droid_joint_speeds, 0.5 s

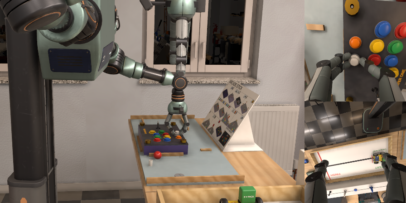R joints 28 98 125 -67 109 127, 330 -398 534, 0 0 -100, 0 100 0, 126, tips 0 -75 146, 12 74 147, -12 74 147. L joints -7 53 76 56 -75 -3, 368 579 78, 0 -1 -100, -99 -15 0, 19, tips 0 18 145, 12 -18 146, -12 -18 146. Torso joints 906. Base. Camera 297 -1227 649, -2 97 -23, 100 3 2

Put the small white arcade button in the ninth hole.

[0.01, -0.02, 0.00, -0.01, 0.02, 0.01, 0.00, 0.000, 0.000, 0.000, 0.000, 0.000, 0.000, 0.000, 0.000, 0.000, -0.12, 0.12, 0.13, 0.10, 0.10, 0.09, 0.78, 0.000, 0.027, 0.008, 0.000, -0.027, 0.006, 0.000, -0.021, 0.004, 0.000, 0.000, 0.000, 0.000]
